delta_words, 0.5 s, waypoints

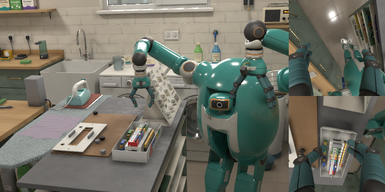R -34 594 1725, 3 100 -1, 100 -3 -3, 53, tips 0 -35 145, 12 34 147, -12 35 147. L 352 402 1170, -1 100 -1, -72 0 69, 126, tips 0 75 145, 12 -74 147, -12 -74 147. Base. Camera 1647, -1 30 95, 100 5 0

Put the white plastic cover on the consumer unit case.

R left 1 near 6 tipaway 0 open 1t500500500i500500500m500500500 L left 1 down 4 near 7 tipaway 0 B502501500
